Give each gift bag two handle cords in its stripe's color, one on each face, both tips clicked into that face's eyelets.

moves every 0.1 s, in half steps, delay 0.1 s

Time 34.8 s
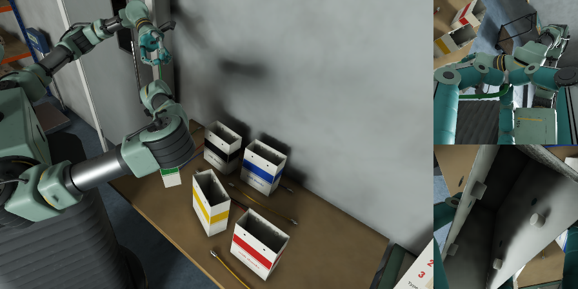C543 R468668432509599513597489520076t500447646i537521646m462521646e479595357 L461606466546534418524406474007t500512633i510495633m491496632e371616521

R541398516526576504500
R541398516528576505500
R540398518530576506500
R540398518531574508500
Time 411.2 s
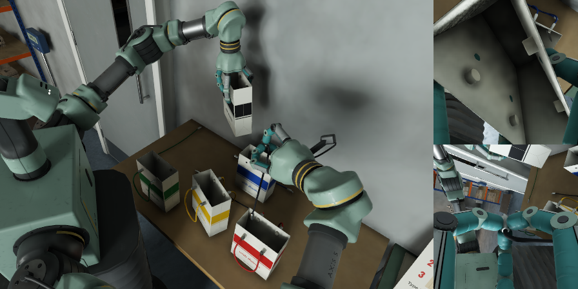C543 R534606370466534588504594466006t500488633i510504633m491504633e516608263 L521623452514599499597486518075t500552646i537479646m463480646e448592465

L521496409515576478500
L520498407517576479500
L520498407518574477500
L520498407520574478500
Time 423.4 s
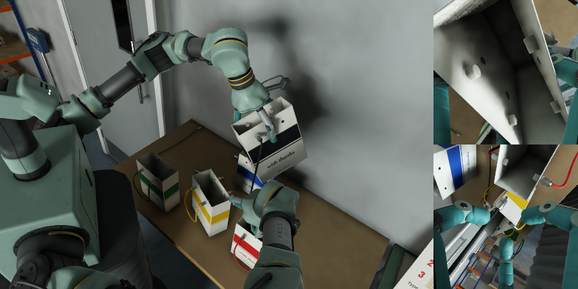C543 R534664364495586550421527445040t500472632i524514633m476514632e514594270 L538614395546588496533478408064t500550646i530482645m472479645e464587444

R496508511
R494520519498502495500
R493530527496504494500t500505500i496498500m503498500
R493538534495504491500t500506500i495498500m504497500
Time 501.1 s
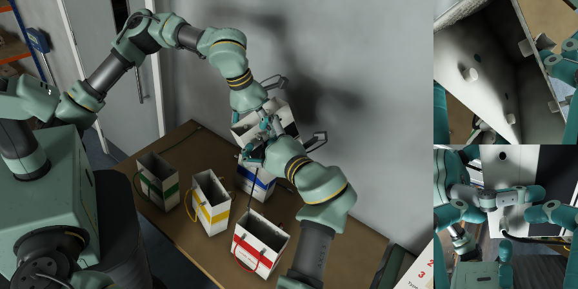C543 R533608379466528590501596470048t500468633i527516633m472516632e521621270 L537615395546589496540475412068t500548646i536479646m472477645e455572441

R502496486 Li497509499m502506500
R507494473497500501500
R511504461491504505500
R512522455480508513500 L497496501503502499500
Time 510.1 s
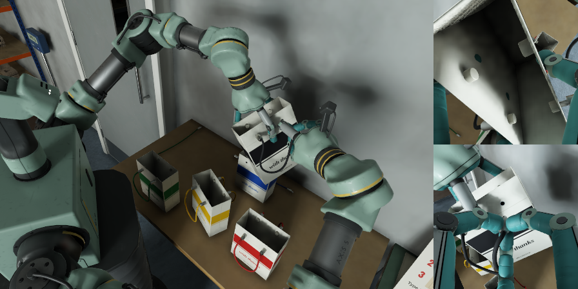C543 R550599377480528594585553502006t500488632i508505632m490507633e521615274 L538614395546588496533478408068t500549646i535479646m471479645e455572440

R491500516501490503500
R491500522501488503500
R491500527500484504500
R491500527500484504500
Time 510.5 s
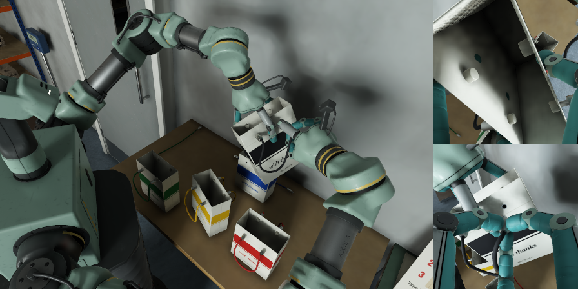C543 R549599379474528592584554507006t500488632i508505632m490507633e522616277 L538614395546588496533478408068t500549646i535479646m471479645e455572440

R491500522500486504500
R491500518501490503500
R490500513
R491500511
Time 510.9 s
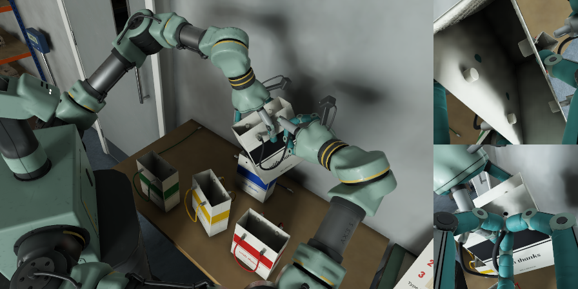C543 R548600383466527590582556514006t500488632i508505632m490507633e524615284 L538614395546588496533478408068t500549646i535479646m471479645e455572440

R492500510
R494500509
R493500508 Lm502505499
hold
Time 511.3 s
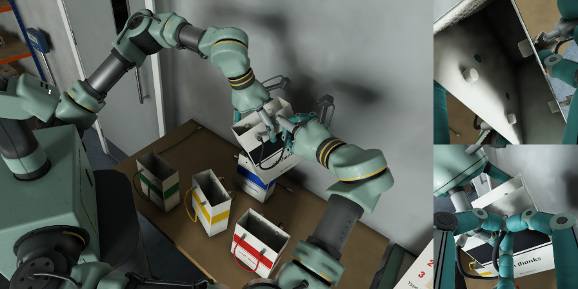C543 R547600384466526590582556515006t500488632i508505632m490507633e524615285 L538614395546588496533478408068t500548646i535479646m471478645e455572440

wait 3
R493500506
R493500508 L497496501503504499500
R490502513 L497496501503506499500
R488504519 L499496504504510500500
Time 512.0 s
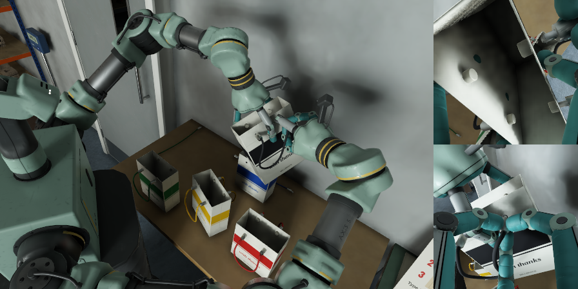C543 R547600385466526590582556515006t500488632i508505632m490507632e524616286 L538614395546588496533478408068t500548646i535478646m471478645e455572440

R486504524 L499494504504510500500
R485506526 L499494502505512498500t500488498i498512498m503507499
R484506528 L500494500505512498500
R482508529 L499494497505514498500
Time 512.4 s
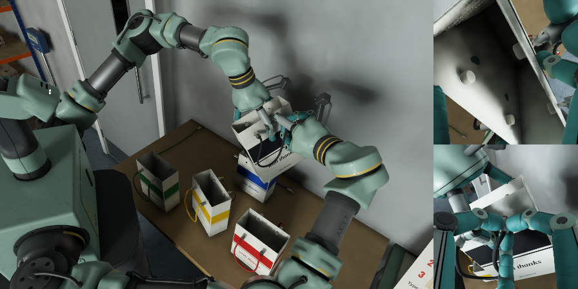C543 R547600387466526590582556514006t500488632i508505632m490507632e524616287 L539614396546588495529480406069t500546646i534476646m470476645e455572441

R481508531 L500492496507512499500
R481508531 Lt500492500i493510499m507511498
L498490488505508498500
R482506523 L499492487504506500500
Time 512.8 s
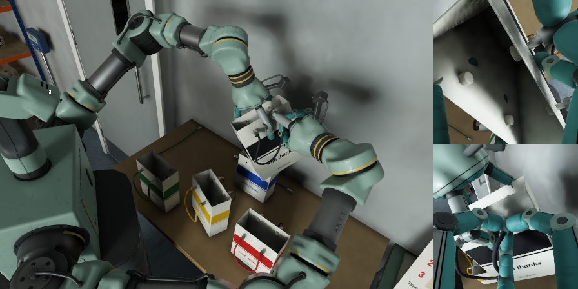C543 R546601389466526590582556514007t500488632i508505632m490507632e524616288 L539615398547588494524481405069t500545646i533473646m469475645e454573443

hold
hold
R485504516
hold
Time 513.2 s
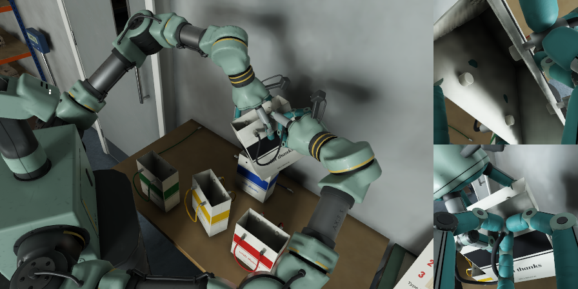C543 R546601390467526591582556514007t500488632i508505632m489507632e524616289 L539615398547588494523481405069t500544646i532471646m468474645e454573443

hold
hold
hold
hold
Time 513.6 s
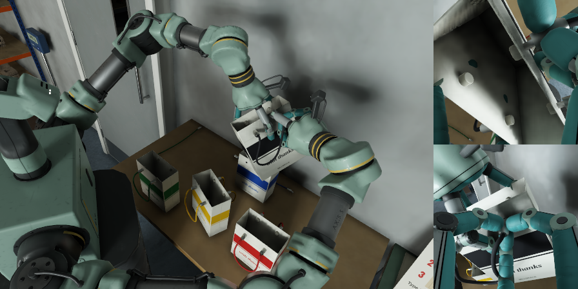C543 R546601390467526590582556514007t500488632i508505632m490507632e524616289 L539615398547588494523481405070t500545646i532471646m468474645e454573443

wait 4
R485504516
R484504517
R484504519
R484504519
R484504519
hold
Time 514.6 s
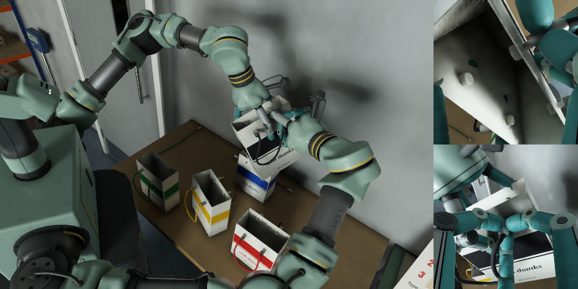C543 R546601391467526591582556514007t500488632i508505632m490507632e524616289 L539615398547588494523481405070t500545647i532471646m468474645e454573443

R486504514
R487502506 L497492486504502500500
R491500496e499496502
R494496487 L497492486502498501500
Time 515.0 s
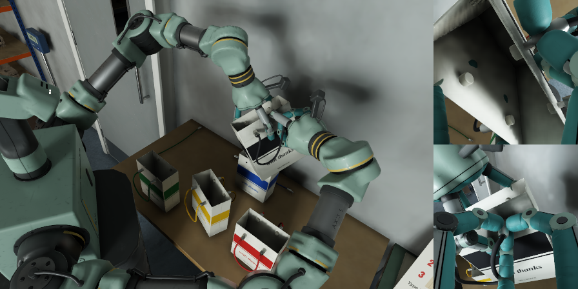C543 R546601391466526590582556514007t500488632i508505632m490507632e524616289 L539615397547588494524481405070t500545647i532471646m468475645e454573443

R497494480
R502492475 L495494491499496502500
R502494479 Lt500490498i494509498m507509498
R500494483
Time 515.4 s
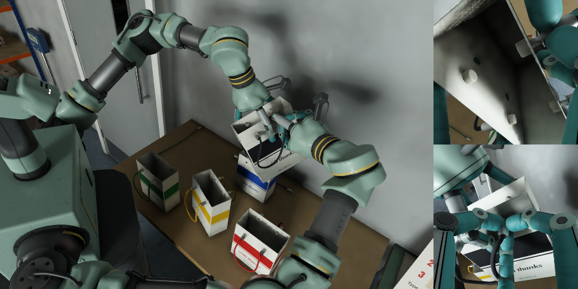C543 R546601387466527590582556514006t500488632i508505632m490507633e524615287 L539614396547588494525481405068t500548647i533477646m470478645e455572441

L497498503500498500500t500488498i494504498m504507498
hold
hold
Li496502500m503507499
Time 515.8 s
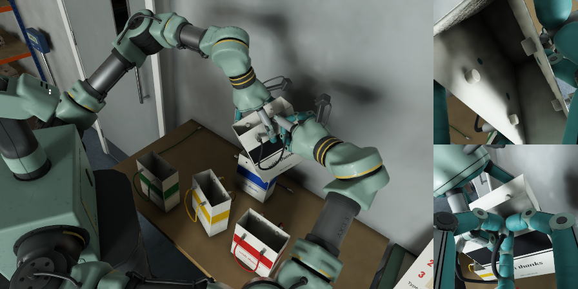C543 R547600386466526590582556515006t500488632i508504633m490507633e524615286 L539614395547588495526481405067t500550647i531478645m471479644e455572440

hold
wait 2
Rt500509492i486492486m515490485 Lm502508499
Rt500493498i504503496m497500495
Rt500481500i518511500m484508499
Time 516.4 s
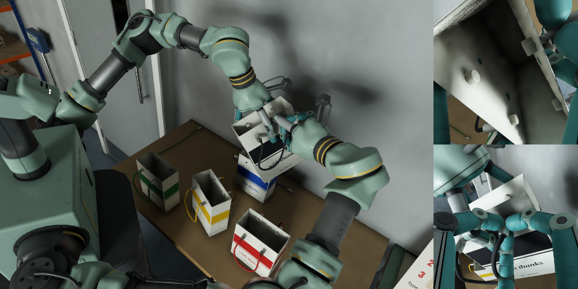C543 R547600386466526590582556515006t500488632i508504632m490507633e524615286 L539614395547588495526481405067t500550647i531478645m470479644e455572440

Rt500479501i521513501m481510500
Rt500485502m484509502
Rt500495501i507504501m493504501
hold
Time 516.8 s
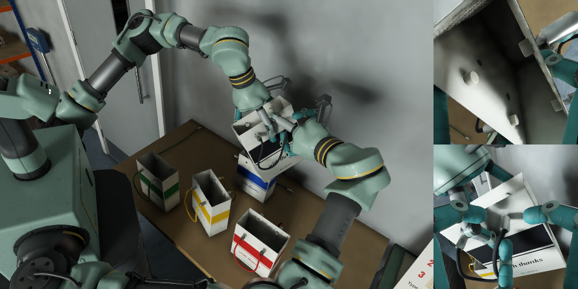C543 R547600386466526590582556515048t500467633i527516632m473516632e524615285 L539614396547588495526481405067t500549646i530477645m470479644e455572441

Rt500501500
Li498503500m502509500
hold
R496496499
R498496495
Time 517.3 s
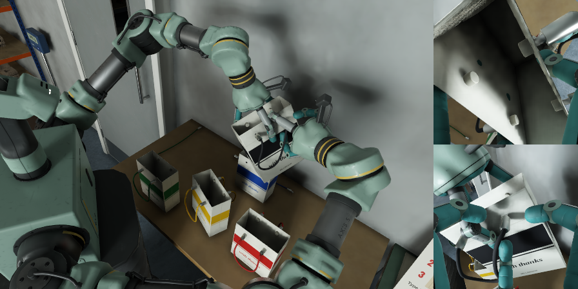C543 R547600386466527590582556515049t500468633i528516633m472516632e524615286 L539614396547588495526481405067t500549646i530476645m469479645e455572441

R502492479 L495498502
R507490462 L493498506
R509490441498500495500 L491500518500502500500i499504499m503510498
R504498431494502487500 L487502533502504501500
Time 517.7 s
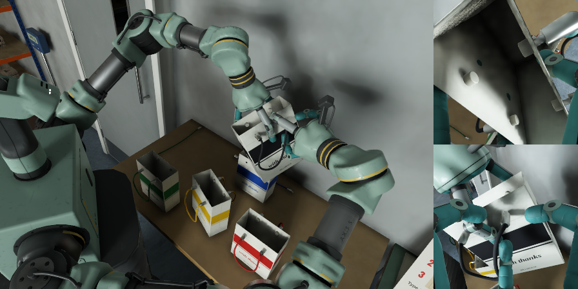C543 R548600383466527590581556515049t500468633i528516633m472516632e523615284 L539614396547588495526481406067t500549646i530476646m469479645e455572441

R489520426485502472500 L479504563507512503500
R473544429477502456500 L472504590513520505500
R454570428466500439500 L468502617520534508500
R442586425458498427500 L466498633524544510500
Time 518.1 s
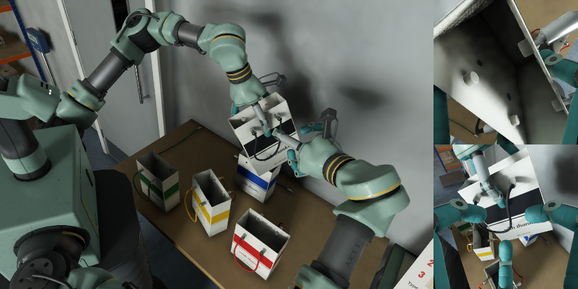C543 R548603370471537588588545510049t500468633i528516633m472516632e521614273 L536615405545589496521485403067t500549646i529477645m469480645e451573447

R434596422452496420500 L466498644527552513500
R433600419449492419500t500504500i496498500m504498500 L465496646529556514500
R433602419445490422500t500503500i496498499m504498499 L465496646530558516500
R435602420444488426500t500508497i489494494m511493495 L467496646531558519500i500504500
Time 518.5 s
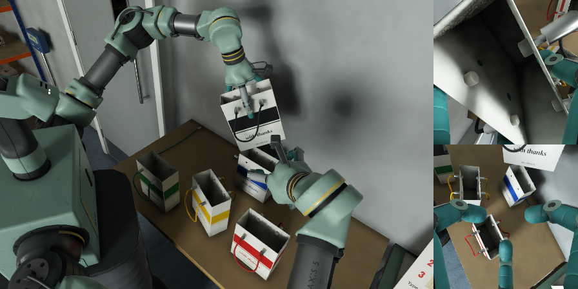C543 R539620356494567574600504505047t500468633i527516633m473516632e513611256 L531616428538593498494500400067t500549646i529477645m469480644e444575456

R438596423444488430500t500499500i498499499m501499500 L468496644529550520500
R443586432449488439500t500500501i501501502e471478469 L468500644527544518500
R456566448458490453500t500499501i504502503e481476484 L466510639527542513500
R469544464470492468500e491484494 L467528631530546510500
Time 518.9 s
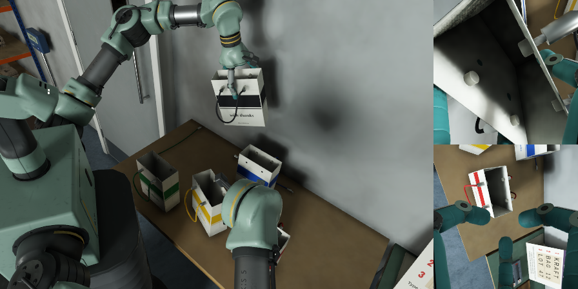C543 R529638342523584550592465517038t500471632i522513631m477513631e506608246 L525616454527596503463514408067t500549646i530477645m469480644e441576459

R481522482483496484500e499490502 L471558609525542512500
L480588582516534515500
R496502499498500499500 L489618549503520520500
L497636525496510522500
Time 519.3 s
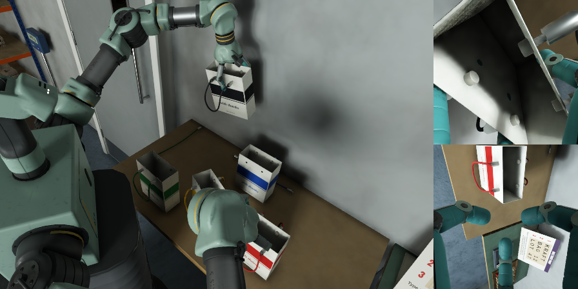C543 R526644337533586539586455525040t500472632i524514632m476514632e505605245 L521624474522597511440522423067t500549646i530477645m469480644e438580465

L500644506492504520500
L498646499491504516500
R496496499 L496646499490506513500
L496646499493508512500
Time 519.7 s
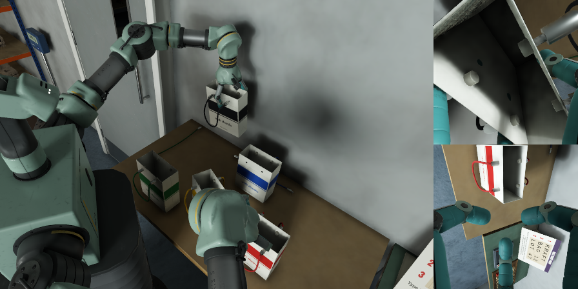C543 R526644337533586539586455525040t500472632i524514632m476514632e505605245 L521649477510599507434512426067t500549646i530477645m469480644e443592469

L496646499494508510500
L498644499494508510500
L498632499494508509500
L498618499495508507500
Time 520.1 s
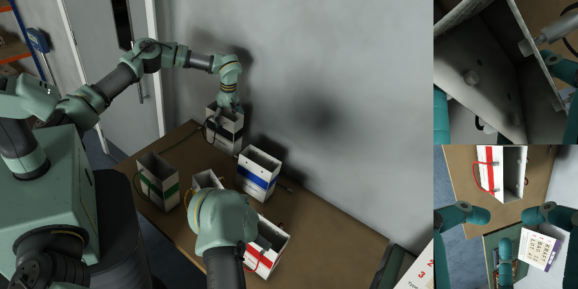C543 R526644337533586539586455525040t500472632i524514632m476514632e505605245 L520675477503600502430504428067t500549646i530477645m469480644e448605471

L497592497
L496570499i500505500m502509499
L496548499
L496536499500500500500t500491499i500504500m503505500
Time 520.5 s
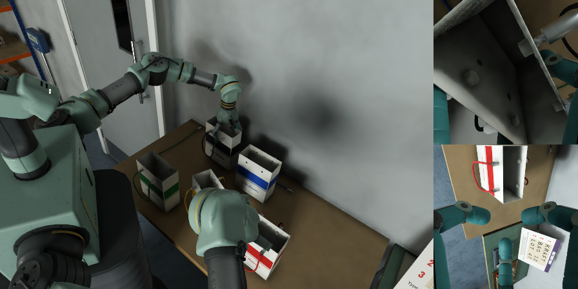C543 R526644337533586539586455525040t500472632i524514632m476514632e505605245 L520693477500600500428500431067t500549646i530477645m469480644e451616472

L496524499t500497500i500501500m501502500
L496514499t500501500i500499501m499500501
L498506499t500502500i502499501m498500502
Lt500503500i503498501m497499502
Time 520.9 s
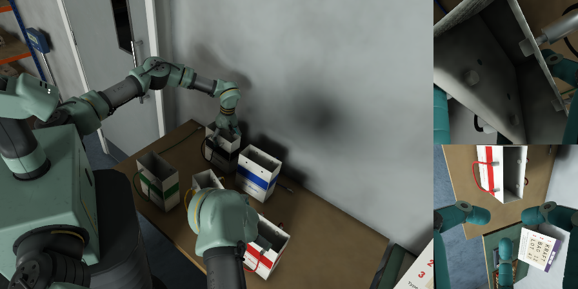C543 R526644337533586539586455525040t500472632i524514632m476514632e505605245 L520699477500600500428500431069t500551647i530477646m469479645e452620471

Lt500503500i504498500m496499501
Lt500511500i517493501m483492501
Lt500521499i529488499m471486499
Lt500520500i528489500m473486499
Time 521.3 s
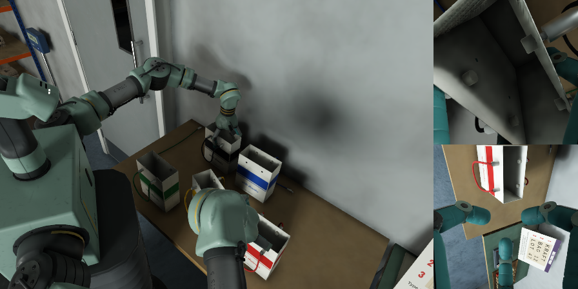C543 R526644337533586539586455525040t500472632i524514632m476514632e505605245 L520700477500600500428500431082t500556647i537473647m462476647e452620471

Lt500510500i516494499m485492499
Lt500501500
hold
hold
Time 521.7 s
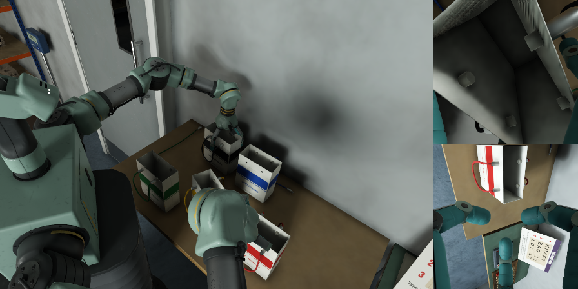C543 R526644337533586539586455525040t500472632i524514632m476514632e505605245 L520700477500600500428500431131t500574647i563463647m437463647e452620471

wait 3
L497496497
R499498497
hold
hold
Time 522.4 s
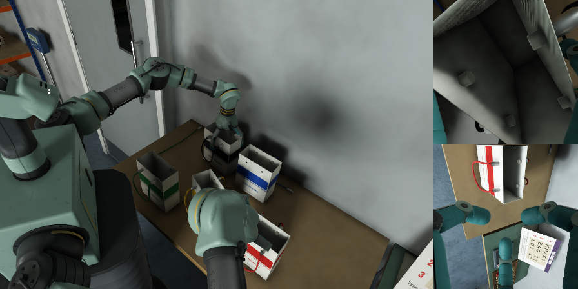C543 R526644337533586539586455525040t500472632i524514632m476514632e505605245 L520699477500600500428500431130t500573646i563463647m437463647e452620471

hold
L496482499
L496462499
L496426499
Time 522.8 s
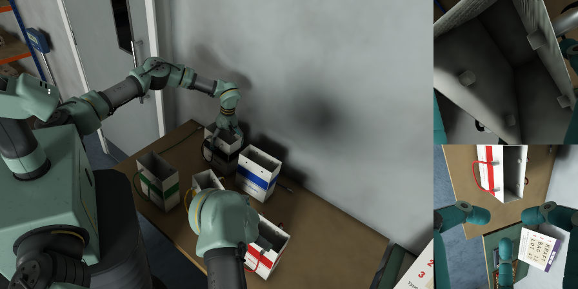C543 R526644337533586539586455525040t500472632i524514632m476514632e505605245 L520698477500600500428500431130t500573646i563463647m437463647e452620471

L496398499t500496500i497502500m503502500
R496496499 L494380498t500488500i490506500m510506500
L490382498500496500500i490506500m510506500
L481410499500490500500t500492500i490506500m510506500
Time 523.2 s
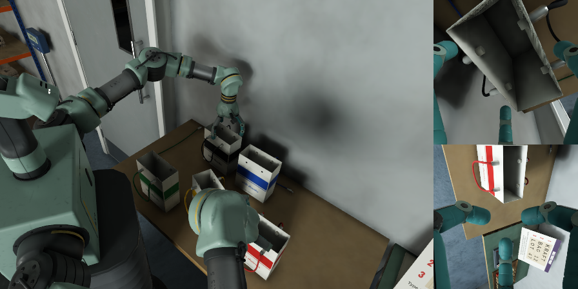C543 R526644337533586539586455525040t500472632i524514632m476514632e505605245 L520682477500600500428500431116t500565647i557467647m443467647e450611471

L470442499500484500500t500495500i490506500m510506500
L456472502500476500500t500496500i490506500m510506500
L447488503500470500500t500495500i490506500m510506500e459482520
L440496504500466500500t500493500i490506497m510506498
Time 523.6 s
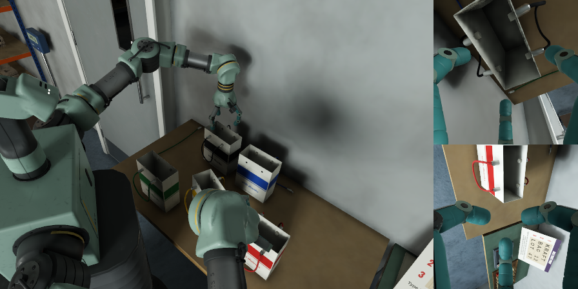C543 R526644337533586539586455525040t500472632i524514632m476514632e505605245 L515672477500600500435500424093t500558646i545474647m455474647e445604473

L439496501499464502500t500491500i490506493m510506494
L437496501499464502500t500491500i490506490m510506490
L437498501499464502500t500491499i489507489m511507488
L439498501500464500500t500488493i490506493m510506492
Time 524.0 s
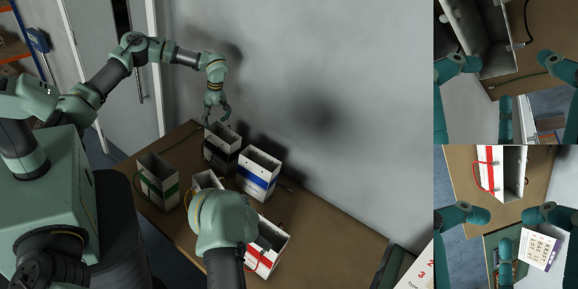C543 R526644337533586539586455525040t500472632i524514632m476514632e505605245 L505672478500600500453500412065t500548646i532482638m468481639e436601477

L439498501500464500500t500488490i490505496m509505496
L439498501500466500500t500488488i492504498m508505498
L437498501500466500500t500490492i495503499m505503499e448514522
L437498501500466500500t500492496i497502500m504502500e447524524
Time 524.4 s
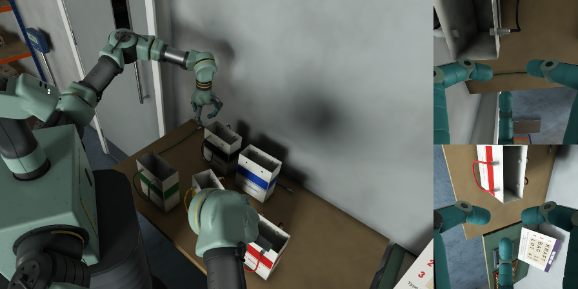C543 R526644337533586539586455525040t500472632i524514632m476514632e505605245 L495672478500600500473500404038t500532635i521488633m479488633e426601482

L439496501500464500500t500494499m502501500
L439496501500464500500t500495500
L439496501500464500500t500495500
L439498501500464500500i499501499m501501499
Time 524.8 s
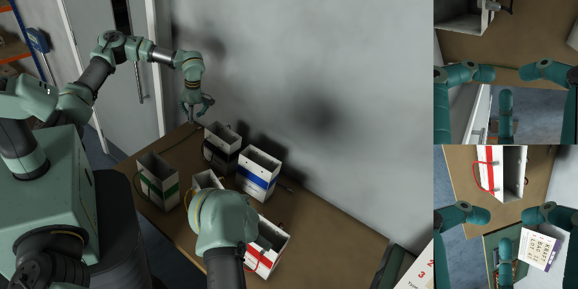C543 R526644337533586539586455525040t500472632i524514632m476514632e505605245 L484672479501600500494500400029t500524633i519489633m481489633e415605486

L439498501499464502500t500496499i496502498m504502498
L439498501499464502500t500500499i498501499m502501499
L439498501499466502500t500499500i501500501m499500501
L437498501500466500500t500500501i502499501m498499501
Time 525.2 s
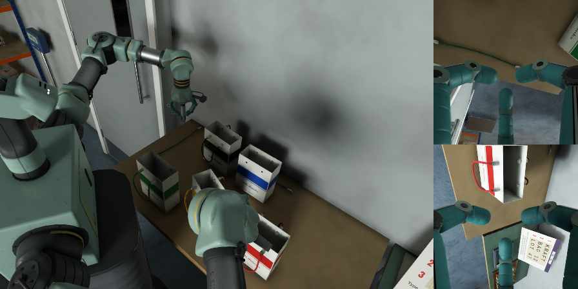C543 R526644337533586539586455525040t500472632i524514632m476514632e505605245 L474672479500600500516500401023t500521632i516490632m484491631e405607488

L437498501500466500500
L440504500500464500500e448532507
L440514500500464500500e450540506
L439542501500464500500e451544504
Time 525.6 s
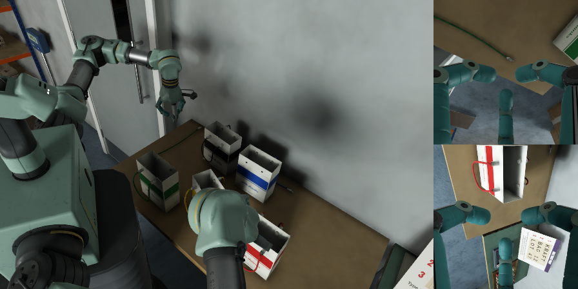C543 R526644337533586539586455525040t500472632i524514632m476514632e505605245 L464673480501600500536500407026t500521633i518490633m482490632e395611489

L439570501500466500500e447550503
L439604501499466502500
L439626501499464502500
L439640501502464501500
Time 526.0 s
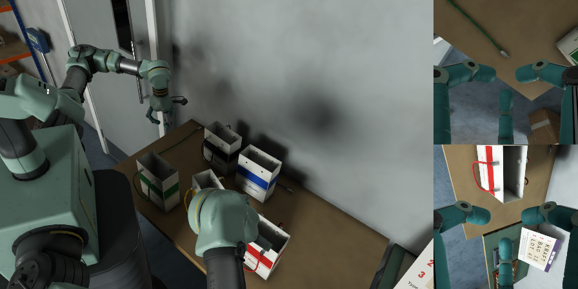C543 R526644337533586539586455525040t500472632i524514632m476514632e505605245 L454686480500600500554500416026t500521633i518490633m482490632e385620490

L440642500500464500500
L444630499500468500500
L451612500500472500500
L464580498501480498500
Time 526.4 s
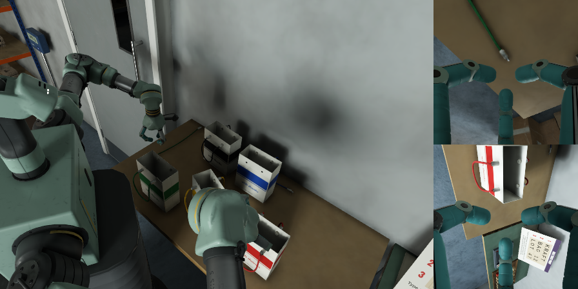C543 R526644337533586539586455525040t500472632i524514632m476514632e505605245 L444710481499600499571500429026t500521633i518490633m482490632e378629489

L477550499501488498500
L488524497
hold
hold
